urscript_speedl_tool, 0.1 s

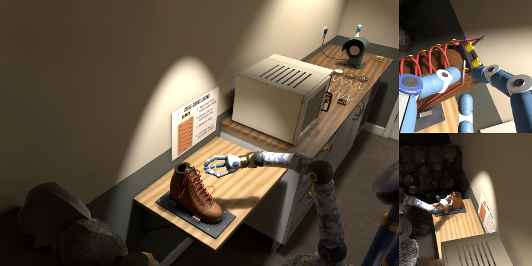R 84 1003 1257, -98 13 -17, -21 -38 90, 25, tips 0 -15 146, 14 8 147, -26 15 146. Base. Camera 2038, 3 54 84, 100 -5 0

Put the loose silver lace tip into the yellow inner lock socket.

speedl(in_tool([-0.018, 0.000, 0.044, 0.00, 0.00, 0.00]), a=5)
rq_move(211)
set_thumb([0.000, 0.000, 0.000])
set_index([0.000, 0.000, 0.000])
set_middle([0.000, 0.000, 0.000])
set_base([0.000, 0.000, 0.00])
